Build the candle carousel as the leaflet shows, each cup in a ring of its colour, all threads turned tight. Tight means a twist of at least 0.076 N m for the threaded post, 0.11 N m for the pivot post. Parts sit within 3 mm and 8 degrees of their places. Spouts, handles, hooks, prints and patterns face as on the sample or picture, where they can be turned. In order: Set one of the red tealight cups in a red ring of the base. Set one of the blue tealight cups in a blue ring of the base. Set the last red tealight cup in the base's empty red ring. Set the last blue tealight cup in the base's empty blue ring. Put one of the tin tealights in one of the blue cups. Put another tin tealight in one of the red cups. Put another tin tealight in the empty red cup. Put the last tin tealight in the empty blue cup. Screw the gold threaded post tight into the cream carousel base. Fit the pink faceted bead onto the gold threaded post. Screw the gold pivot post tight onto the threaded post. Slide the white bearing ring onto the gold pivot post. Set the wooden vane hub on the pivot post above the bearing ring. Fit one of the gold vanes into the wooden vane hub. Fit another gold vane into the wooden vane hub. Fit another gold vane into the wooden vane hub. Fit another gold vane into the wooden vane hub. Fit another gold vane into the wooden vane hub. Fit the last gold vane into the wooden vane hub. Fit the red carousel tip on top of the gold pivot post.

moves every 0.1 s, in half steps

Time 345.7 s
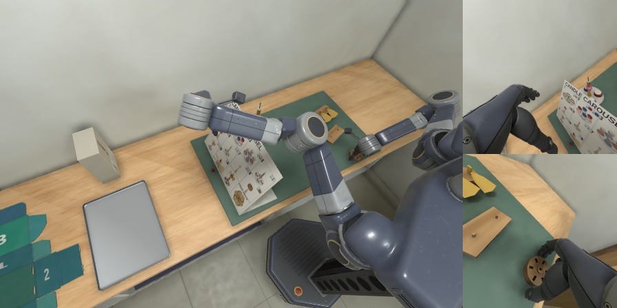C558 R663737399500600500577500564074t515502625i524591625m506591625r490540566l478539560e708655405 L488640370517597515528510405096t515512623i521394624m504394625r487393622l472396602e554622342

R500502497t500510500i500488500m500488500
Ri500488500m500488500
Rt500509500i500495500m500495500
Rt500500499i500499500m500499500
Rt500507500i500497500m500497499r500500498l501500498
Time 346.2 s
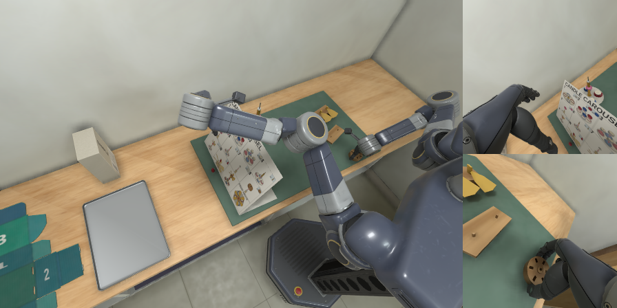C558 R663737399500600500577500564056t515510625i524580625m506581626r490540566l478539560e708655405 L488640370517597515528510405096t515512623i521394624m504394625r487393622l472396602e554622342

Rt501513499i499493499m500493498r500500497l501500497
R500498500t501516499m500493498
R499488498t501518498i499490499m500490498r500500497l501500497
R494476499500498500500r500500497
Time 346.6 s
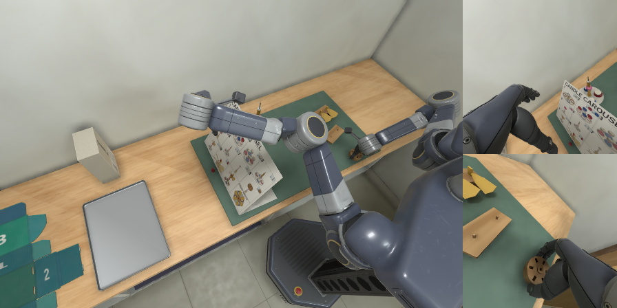C558 R663735399500600500577500564053t515511625i524579625m506580625r490540562l479539556e708655405 L488640370517597515528510405096t515512623i521394624m504394625r487393622l472396602e554622342

R481462504500494500500l501500498
R464452509502488499500r500500497l500500498
R442448516502482499500e456480528
R423448520500476500500r500501497l500500498e440476533
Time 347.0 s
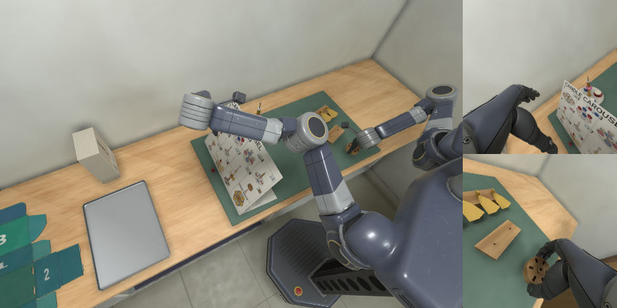C558 R653725402500600500569500572053t516511625i524579625m506579625r490540559l479539554e703651408 L489640370517597515528510405096t515512623i521394624m504394625r487393622l472396602e554622342

R414450525500470500500
R411452524500466500500e433454528
R411456524500464500500r500501498l500501499e431440522
R411460524501462502500e442450513
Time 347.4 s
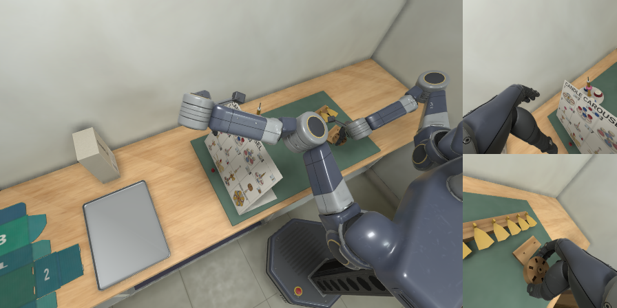C558 R633715408501600500548500588053t516511625i524579625m506579625r490541557l479540552e688641414 L488640370517597515528510405096t515512623i521394624m504394625r487393622l472396602e554622342

R415462524501462502500e455468506
R418462524500462500500t500518498r499501499l500501499e464474505
R420466523498462501500e470478503
R422466523500462503500e476482501
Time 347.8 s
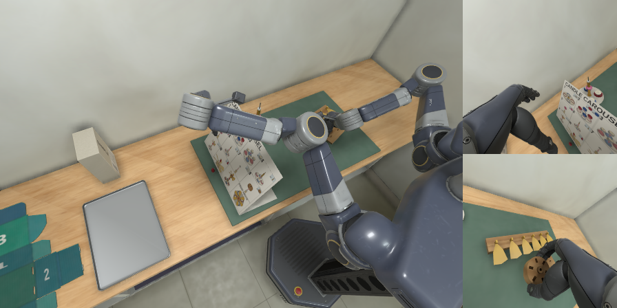C558 R614707414501600499521501598053t515511625i524579625m506579625r490542556l478541551e679635415 L488640370517597515528510405096t515512623i521394624m504394625r487393622l472396602e554622342

R424468522501462502500e476484501
R424468522501464502500e474500502
R424468522501464502500
R424470522501462502500
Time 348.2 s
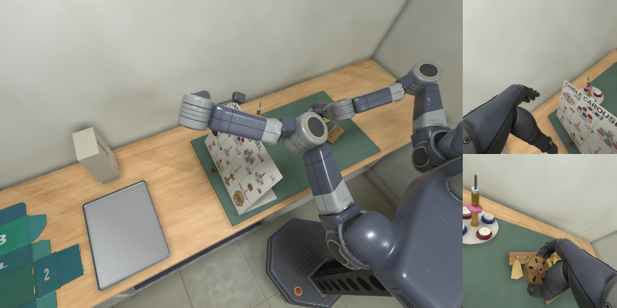C558 R597700419500600500492500600053t515511625i524579625m506579625r490542556l478541551e673633415 L488640370517597515528510405096t515512623i521394624m504394625r487393622l472396602e554622342

R424470522501462502500
R421470522500462500500
R420470523500462500500e464494499
R417470522501462502500
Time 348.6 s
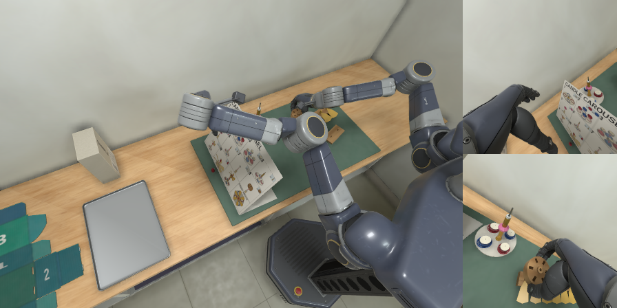C558 R579694425501600500464501593053t515511625i524579625m506579625r490542556l478541551e667633416 L488640370517597515528510405096t515512623i521394624m504394625r487393622l472396602e554622342

R414470525501462502500
R410470527501462502500
R408470527501464502500e441506494
R405470526500468500500
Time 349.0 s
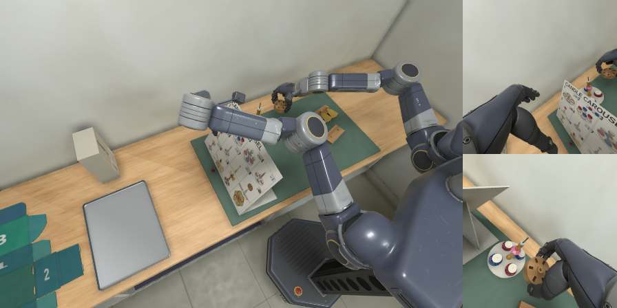C558 R559687431501600500439500579053t515511625i524579625m506579625r490542556l478541551e656634415 L488640370517597515528510405096t515512623i521394624m504394625r487393622l472396602e554622342

R409472526500472500500
R417480522501474502500
R434490519501482502500
R455502514501488502500
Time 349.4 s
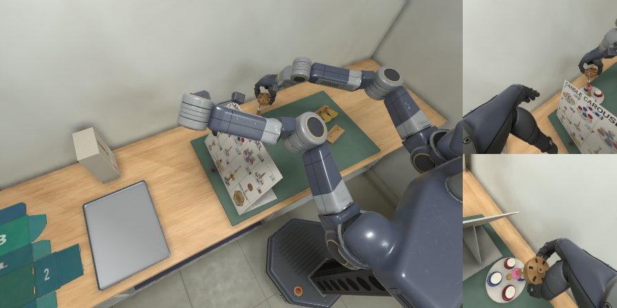C558 R541684436501600500427501568053t515511625i524579625m506579625r490542556l478541551e641637412 L488640370517597515528510405096t515512623i521394624m504394625r487393622l472396602e554622342

R476508505
R491508502
R499506498
hold
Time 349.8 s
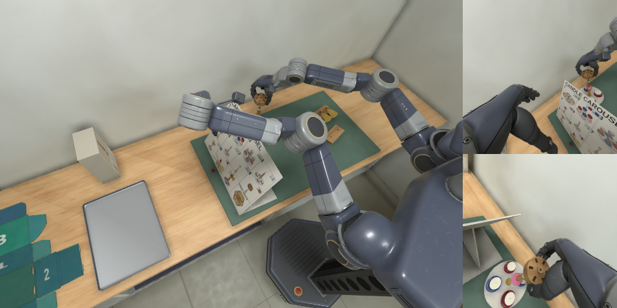C558 R539686437500600500426500567053t515511625i524579625m506579625r490542556l478541551e637639411 L488640370517597516528510405096t515512623i521394624m504394625r487393622l472396602e554622342

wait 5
R503498498
hold
hold
R503498498500498500500
Rt502518498m500492499r500501500l500501500
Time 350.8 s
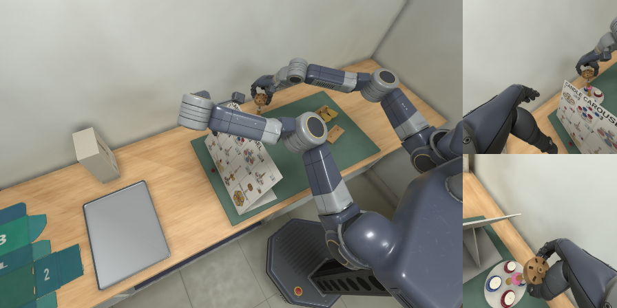C558 R539686437500600500425500567053t515511625i524579625m506579625r490542556l478541551e638639411 L488640370517597516528510405096t515512623i521394624m504394625r487393622l472396602e554622342

R502498499
R502498499
Re496496498
hold
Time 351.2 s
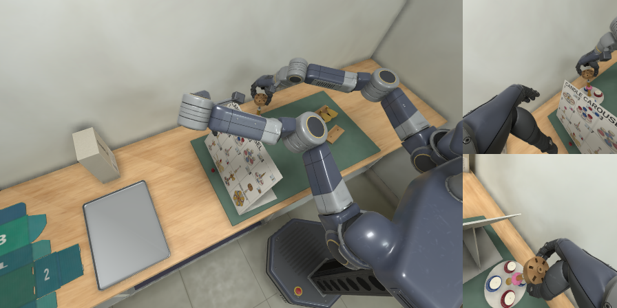C558 R539686437500600500425500566053t516511625i524579625m506579625r490543556l478542551e638639411 L488640370517597515528510405096t515512623i521394624m504394625r487393622l472396602e554622342

hold
hold
R503504498
R503508498500498500500
R503508498
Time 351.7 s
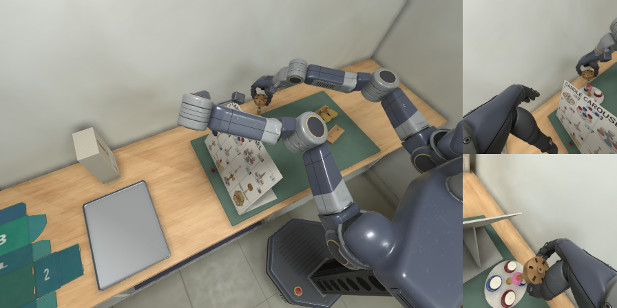C558 R539687437500600500425500566053t516511625i524579625m506579625r490543556l478542551e638639411 L488640370517597516528510405096t515512623i521394624m504394625r487393622l472396602e554622342

R502508496
R502518496
R503530498
R502536499
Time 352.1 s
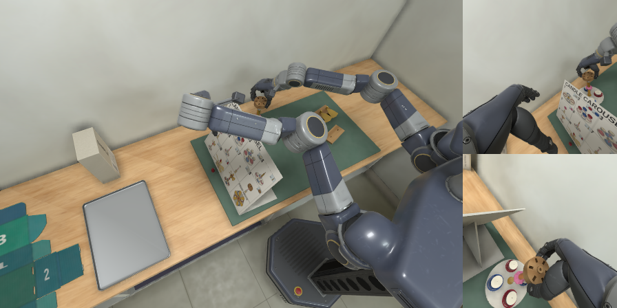C558 R539691437500600500425500566053t516511625i524579625m506579625r490543556l478542551e638641411 L488640370517597516528510405096t515512623i521394624m504394625r487393622l472396602e554622342

R502534499t500518498
R502522499
R503512498
R503504498
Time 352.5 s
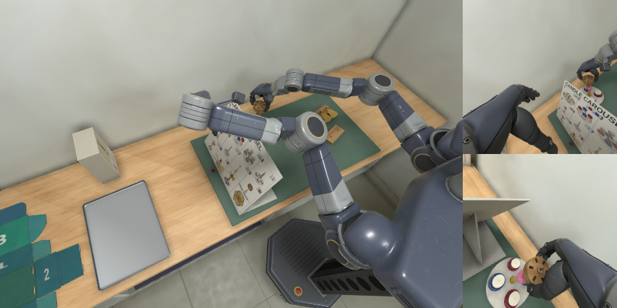C558 R539697437500600500425500566053t515511625i524579625m506580625r490543556l478542551e638645412 L488640370517597515528510405096t515512623i521394624m504394625r487393622l472396602e554621342

hold
hold
hold
hold
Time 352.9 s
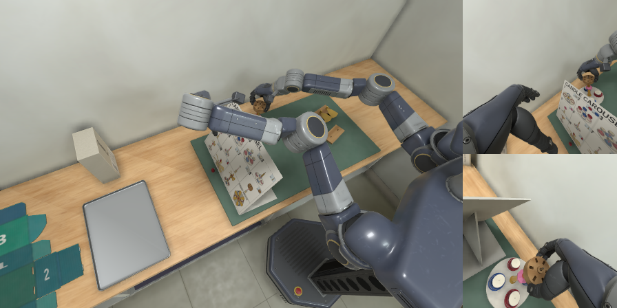C558 R539697437500600500425500566053t515511625i524579625m506580625r490543556l478542551e638645412 L488640370517597516528510405096t515512623i521394624m504394625r487393622l472396602e554622342

hold
Rt500513499i499493499m500493499
R502498499t500505500i500498500m500498500
Rt500499500i500501500m500501500
R502496499t500498500i500502500m500502500
R502484499t500497500i500503500m500503500e493488498
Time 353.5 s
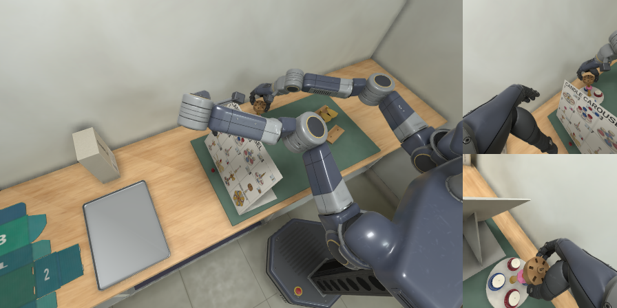C558 R539697437500600500425500566057t515509625i524580625m506581626r490543556l478542551e638645411 L488640370517597515528510405096t515512623i521394624m504394625r487393622l472396602e554622342

R502470499t500496500i500504500m500504500
R503460498t500492500i500510500m500510500r500499502l501498502
R503456498t500495500r500498506l500499503
R502460499r500499504l500499504
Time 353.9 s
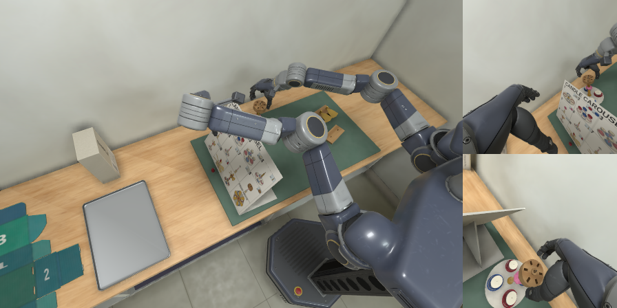C558 R539689437500600500425500566072t515502625i524589626m506590626r490541558l478541553e638640411 L488640370517597516528510405096t515512623i521394624m504394625r487393622l472396602e554622342

R502472499r500499503l500499503
R502484499r500500502l501498504
hold
Rr500500502l501499503
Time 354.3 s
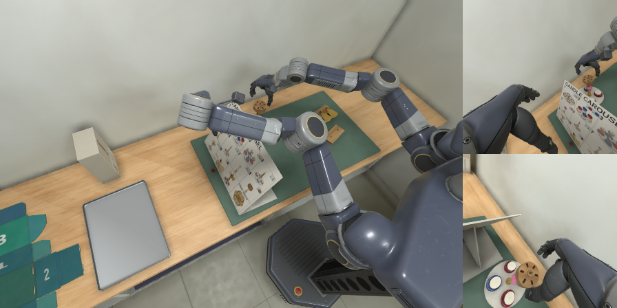C558 R539685437500600500425500566074t515502625i524591625m506592626r490541563l478539558e638639411 L488640370517597516528510405096t515512623i521394624m504394625r487393622l472396602e554622342

Rr500500502
hold
Rt500498500i499503500m500494499r500500502
Rt500494500i496507500m499477491r500499501
Rt500489499i493511499m499457470r500499501
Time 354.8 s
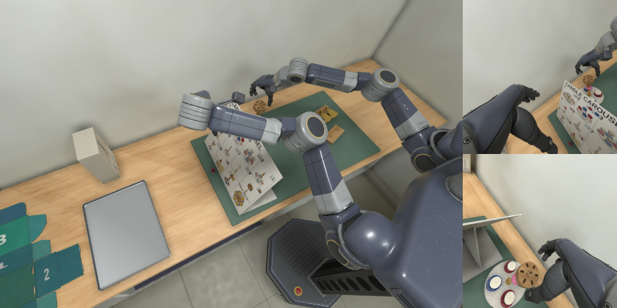C558 R539685437500600500425500566073t515498625i521596626m506575620r490540565l479538559e638639411 L488640370517597516528510405096t515512623i521394624m504394625r487393622l472396602e554622342

Rt500488498i493511498m500461455r500500501
Rr500500501
hold
Ri499501500m500498493
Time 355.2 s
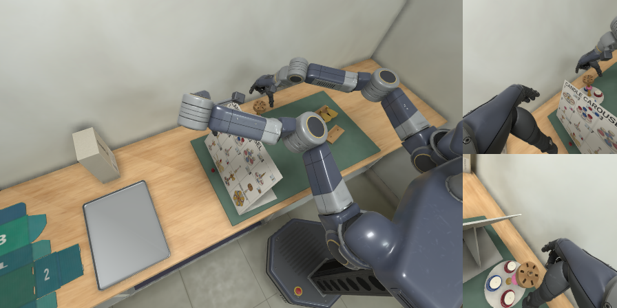C558 R539685437500600500425500566071t515488623i516605624m506544579r490540566l479539559e638639411 L488640370517597516528510405096t515512623i521394624m504394625r487393622l472396602e554622342

Rm500499495
Rm500500496
hold
hold
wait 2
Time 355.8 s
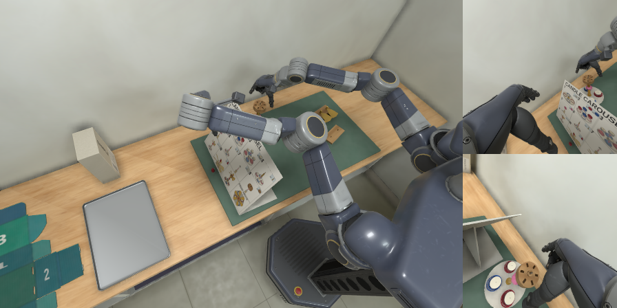C558 R539685437500600500425500566071t515488623i515606624m506544574r490540566l479539559e638639411 L488640370517597516528510405096t515512623i521394624m504394625r487393622l472396602e554622342

R512496496500496500500t500513502i500493502
R525496494503490500500t500517502i500489502
R542498493506482501500t500516501i500488501e548498517
R555502494506476501500t500511500i500488500e562498519
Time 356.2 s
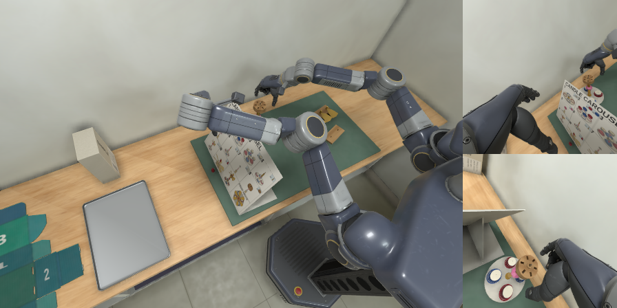C558 R546685436500600503418498558048t515505625i515593626m506544574r490540566l479539559e645638413 L488640370517597516528510405096t515512623i521394624m504394625r487393622l472396602e554621342

R564508492507470500500t500511500i500490500e572510519
R564516489509466498500t500514500i500489500
R560520490510464500500t500513500i500489500
R554520492510464500500t500510500i500489500
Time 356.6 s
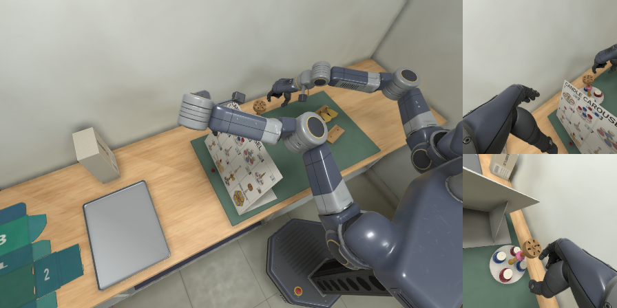C558 R559689435498599511406495534027t515519625i515579626m506544574r490540566l479539559e661642417 L488640370517597515528510405096t515512623i521394624m504394625r487393622l472396602e554622342

R551522492509464498500t500508500i500488500
R550524490509464498500t500509500i500487500e553528500
R548524491510464500500t500500499i500497499e553528498
R547526492510462500500t501507498i501491498m500500499r500500499l500501499e546534495
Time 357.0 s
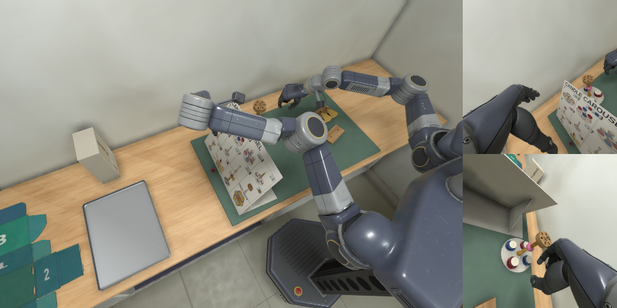C558 R569694433495598517400494507015t515526624i516568625m506544574r490540566l479539559e674648417 L488640370517597515528510405096t515512623i521394624m504394625r487393622l472396602e554622342

R545528494510462500500t500501500i500497500m500500501r500501500l500501500e542536493
R544530492510464500500t500507499i500493499m500500499r500500499
R544532492509464498500t501510497i501490497m500500497r500500497l501500498
R542534493509464498500t500499500i499500500m500500501r500500501l501500501
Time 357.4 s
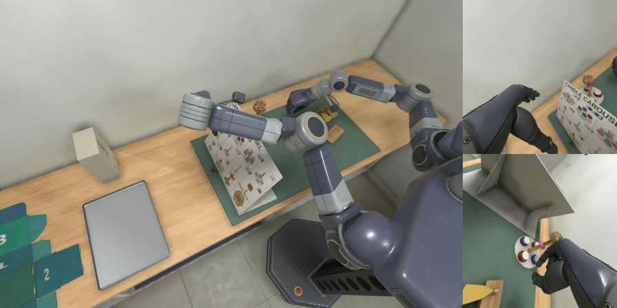C558 R579701432490597522402494479001t516535622i516558623m506544572r490540564l479539558e684656415 L488640370517597515528510405096t515512623i521394624m504394625r487393622l472396602e554622342

R542538493510464500500t500502500i500498500m500500501r500500501l501500500
R540544493510462500500t499496502i499505502m500500502r500500502l500500502
R538550494512464499500t500502500i500498500l499500500
R534556495512466499500t499497501i499503501l500500501e515534486
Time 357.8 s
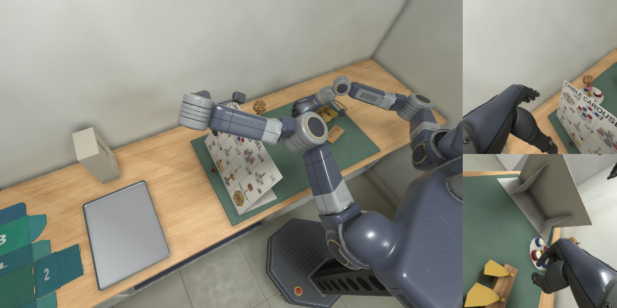C558 R587712431483595526412497453004t515533624i516561625m506543574r490540566l478539559e690666411 L488640370517597515528510405096t515512623i521394624m504394625r487393622l472396602e554622342

R525556494507472500500t500498501e506532488
R516550495504478499500e498530491
R510538497504486499500e494522495
R503524498504492499500e495514496
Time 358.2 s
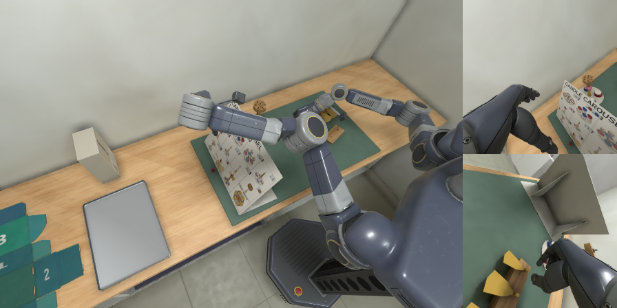C558 R590722431479594527420499440008t515530625i515563625m506544574r490540566l479539560e692672409 L488640370517597515528510405096t515512623i521394624m504394625r487393622l472396602e554622342

R502510499e496502501
Re496502501
hold
hold
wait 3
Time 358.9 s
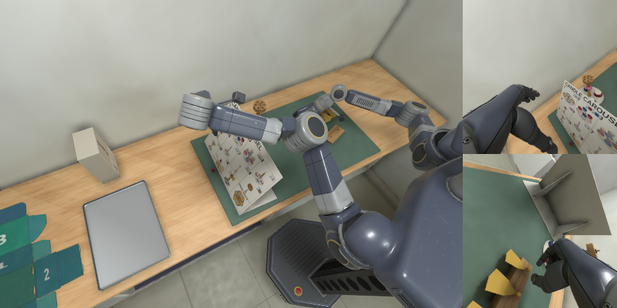C558 R590723431479594527420500439008t515530625i515563625m506544574r490540566l479539560e692673408 L488640370517597515528510405096t515512623i521394624m504394625r487393622l472396602e554622342

R498498497
hold
hold
hold
R500512500
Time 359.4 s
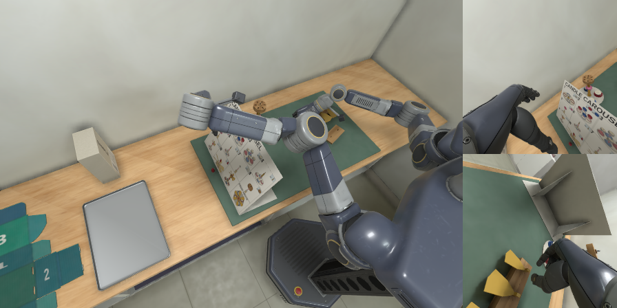C558 R590723431479594527420500439008t515530625i515563625m506544574r490540566l479539560e691673408 L488640370517597515528510405096t515512623i521394624m504394625r487393622l472396602e554622342

R498528501
R497534500500498500500
R500530500
R500522497e493506500
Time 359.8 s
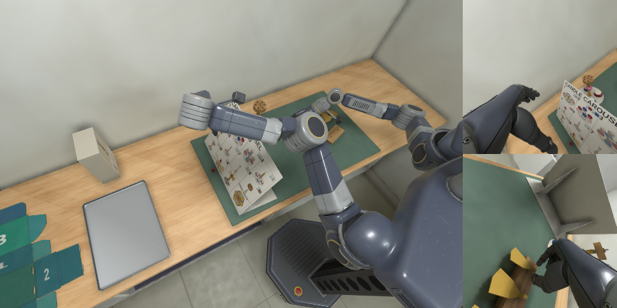C558 R589729431479594527421500439008t515530625i515563625m506544574r490540566l479539560e690677407 L488640370517597515528510405096t515512623i521394624m504394625r487393622l472396602e554622342

R500512497
hold
hold
hold
R502500499t500506500i501495500
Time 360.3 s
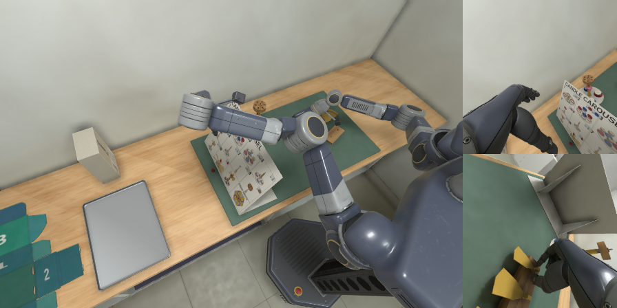C558 R589731431479594527421500439008t515530625i515563625m506544574r490540566l479539560e690677407 L488640370517597515528510405096t515512623i521394624m504394625r487393622l472396602e554622342

R502502499
Rt500506500i501495500
Rt500506500i500495500
Rt500505500i500495500
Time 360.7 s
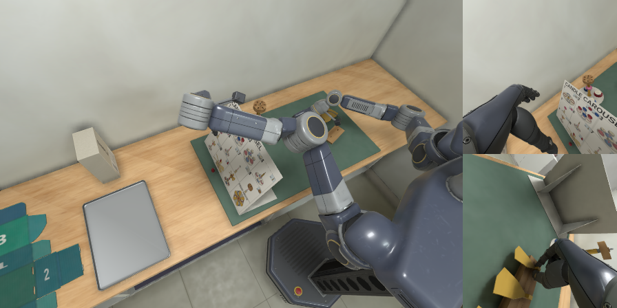C558 R589732431479594527421500439000t515537625i516557626m506544574r490540566l479539560e690677407 L488640370517597515528510405096t515512623i521394624m504394625r487393622l472396602e554622342

Rt500506500i501495500
Rt500503499i500497499
R500498497t500507497i501494497m500500499r500500499l500500499
R500492497t501511496i502490496m500500497r500500497l500500497
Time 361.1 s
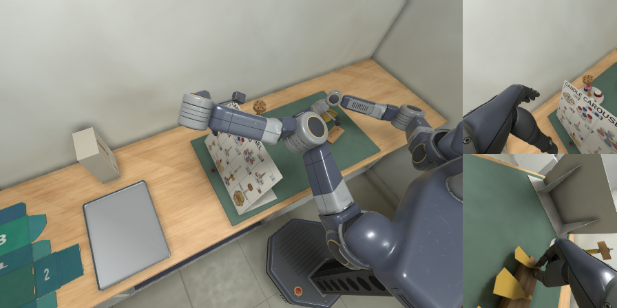C558 R589732431479594527421500439000t515539625i516555625m506544574r490540566l479539559e690677407 L488640370517597515528510405096t515512623i521394624m504394625r487393622l472396602e554622342

R500482497l501500497
R499470498m500500497r500500497
R496460498m500500497r500500497l501501498
R488450497t501509497m500500497l500500498
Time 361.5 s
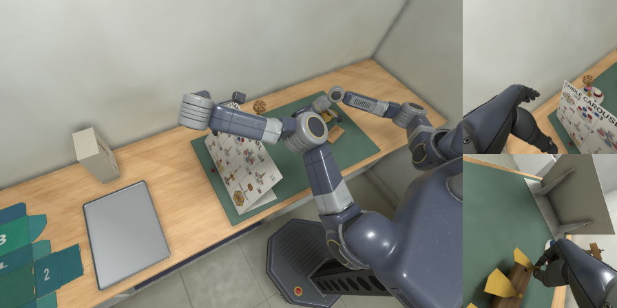C558 R589725431479594527421500439000t515540624i517555626m506544570r490540562l479540556e690675408 L488640370517597515528510405096t515512623i521394624m504394625r487393622l472396602e554622342

R476442498498502501500m500500497r500500497l500500498e482466519
R460432500498504501500m500500497r500500497l500500498
R447426500498506501500
R436424498498506504500m500500497r500501497l500501498
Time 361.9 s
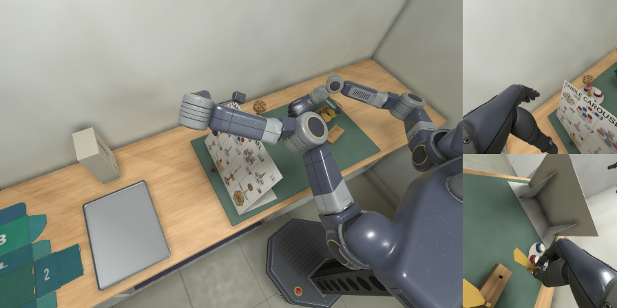C558 R579709432479594526419498442000t515540624i517555626m506544566r490540559l479540554e684667413 L488640370517597515528510405096t515512623i521394624m504394625r487393622l472396602e554622342

R432426499498506504500e440458520
R429428498498508504500e433456518
R426430498498508504500t502509497m500501498r499501499l500501498e430458513
R424434499498508504500e426460508
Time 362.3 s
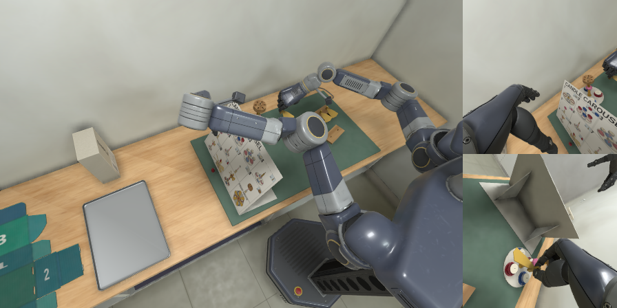C558 R562694432478594525416495446000t515540624i517555626m506544564r490541557l478541551e670657416 L488640370517597515528510405096t515512623i521394624m504394625r487393622l472396602e554622342

R424438499500506503500e424462502
R429444498500506503500r500502499e423466498
R433454498e431474492
R449474498500504503500e444482492
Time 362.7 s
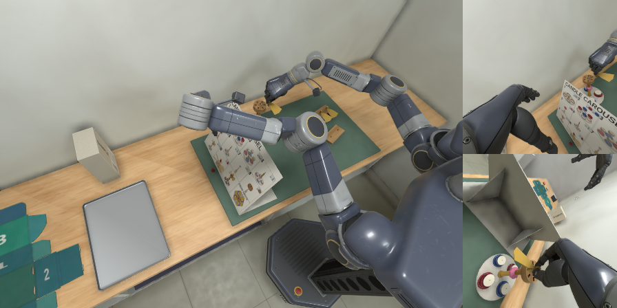C558 R547683432478594525414493449000t516540625i517555626m506545563r490543556l478542551e654649416 L488640370517597515528510405096t515512623i521394624m504394625r487393622l472396602e554622342

R466490498e460494493
R484502499
R494508499
hold
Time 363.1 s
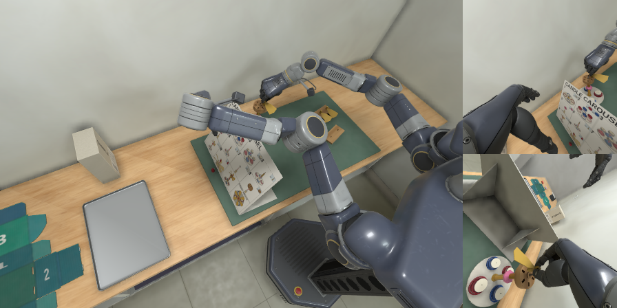C558 R543684432477594526414493450000t516540625i517555626m506545563r490543556l478542551e649649415 L488640370517597515528510405096t515512623i521394624m504394625r487393622l472396602e554622342

hold
hold
hold
hold
hold
hold
R503500498
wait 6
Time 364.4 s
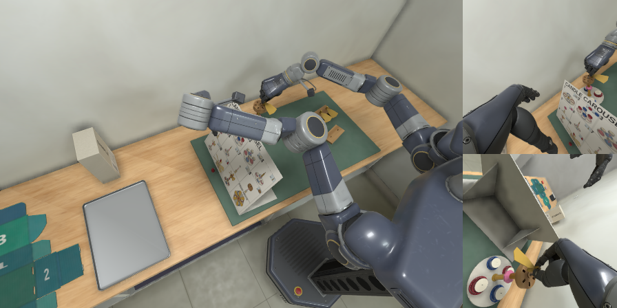C558 R543684432477594526414493450000t516540625i517555626m506545563r490543556l478542551e649649415 L488640370517597515528510405096t515512623i521394624m504394625r487393622l472396602e554622342

R503508500497500502500t503509497
R504518502496500505500
R504516502498500504500
R503506500
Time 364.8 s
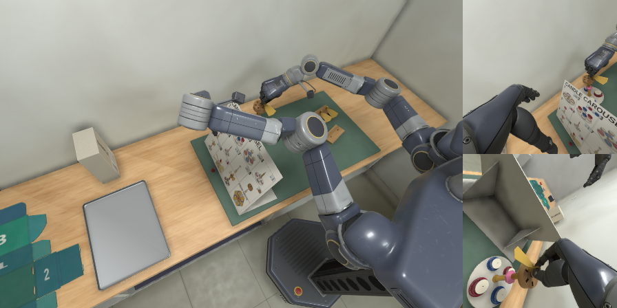C558 R543687433475594524414490450000t516540625i517555626m506545563r490543556l478542551e650652415 L488640370517597515528510405096t515512623i521394624m504394625r487393622l472396602e554622342

R502502499
R500502497
R502506496
R503510498
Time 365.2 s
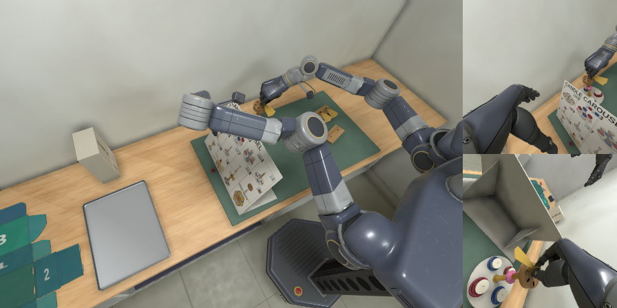C558 R543688433475594524414490450000t516540625i517555626m506545563r490543556l478542551e650653415 L488640370517597516528510405096t515512623i521394624m504394625r487393622l472396602e554622342

hold
R502504499
hold
hold
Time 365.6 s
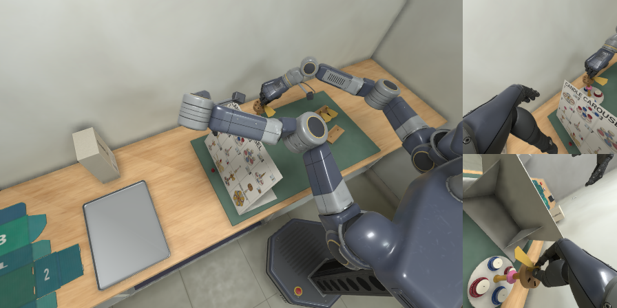C558 R543689433475594524414490450000t516540624i517555626m506545563r490543556l478542551e651654415 L488640370517597516528510405096t515512623i521394624m504394625r487393622l472396602e554622342

Rt502511496i501488496
R502506499t503517493i502483492l500500501
Rt503518493i503481492
hold
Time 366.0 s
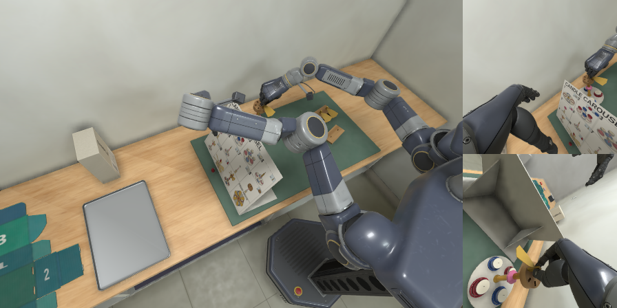C558 R543689433475594524414490450000t516541624i516555625m506545563r490543556l478542551e650654415 L488640370517597516528510405096t515512623i521394624m504394625r487393622l472396602e554622342

R502506499
R502510499
hold
hold
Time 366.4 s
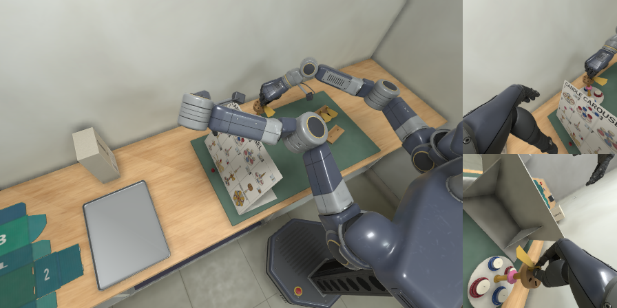C558 R543690433475594524414490450000t516541624i516555625m506545563r490543556l478542551e650654415 L488640370517597516528510405096t515512623i521394624m504394625r487393622l472396602e554622342

hold
R502502499
R502500499
R502504499
R502510499
R504514499
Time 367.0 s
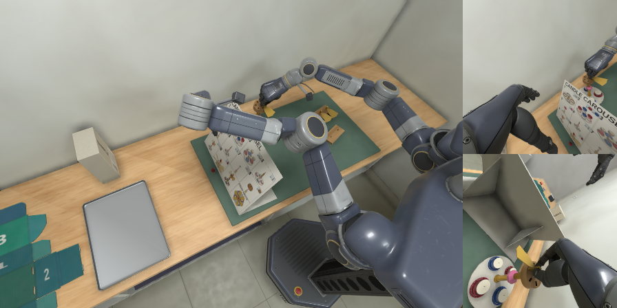C558 R543690433475594524414489450000t516541624i516555625m506545563r490543556l478542551e650654415 L488640370517597516528510405096t515512623i521394624m504394625r487393622l472396602e554622342

R503516500
R502516499
R502516499
hold
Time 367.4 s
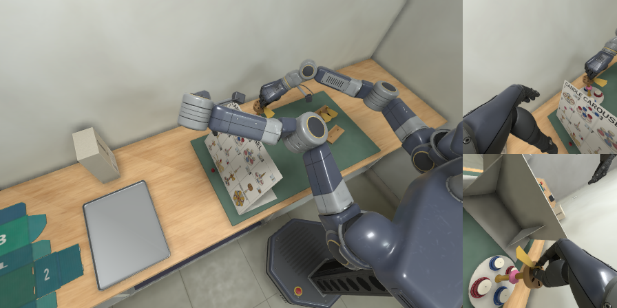C558 R543692433475594524414489450000t516541624i516555625m506545563r490543556l478542551e651656415 L488640370517597516528510405096t515512623i521394624m504394625r487393622l472396602e554622342

hold
hold
R502500499t502509497i502490497
R502498499t501500500i500499500
